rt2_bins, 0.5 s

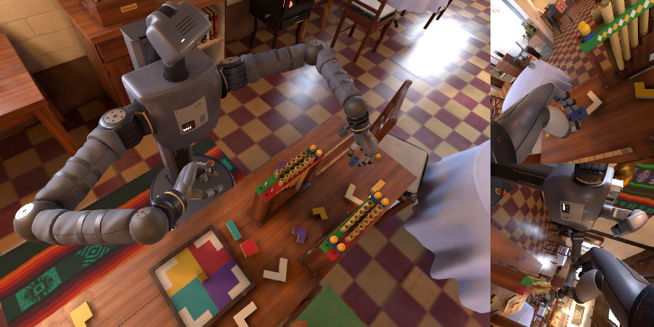R 419 -122 1120, 31 84 -44, -93 35 2, 14, tips 15 27 124, 15 67 125, 6 43 74, -10 40 66, -21 39 60. L 598 400 939, 0 1 -100, -99 -12 0, 17, tips 15 -29 124, 23 -61 126, 6 -61 125, -10 -43 56, -22 -42 51. Base. Camera 685 -312 1730, -36 40 -84, 65 75 8

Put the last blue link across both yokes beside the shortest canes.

0 128 128 128 128 128 128 218 128 128 128 128 128 128 128 128 128 128 128 128 128 128 128 109 67 174 127 127 56 248 128 128 128 128 128 128 128 128 128 128 128 128 128 128 128 128 128 128
